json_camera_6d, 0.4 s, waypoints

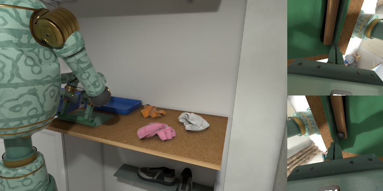R -298 117 1113, -23 95 -20, 37 27 89, 2. L -451 98 1184, -21 96 -21, -38 -28 -88, 2. Base. Camera 440, 1 -97 -25
{"right": {"position": [-0.298, 0.117, 1.113], "rotation": [-0.901, -0.127, 0.415, 0.371, 0.273, 0.888], "gripper": 0.002}, "left": {"position": [-0.451, 0.098, 1.184], "rotation": [0.899, 0.107, -0.424, -0.383, -0.276, -0.881], "gripper": 0.002}, "base": [0.000, 0.000, 0.000]}

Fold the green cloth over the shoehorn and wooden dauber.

{"right": {"position": [-0.292, 0.116, 1.127], "rotation": [-0.901, -0.126, 0.416, 0.330, 0.424, 0.843], "gripper": 0.003}, "left": {"position": [-0.445, 0.097, 1.198], "rotation": [0.900, 0.104, -0.424, -0.343, -0.431, -0.834], "gripper": 0.003}, "base": [0.000, 0.000, 0.000]}
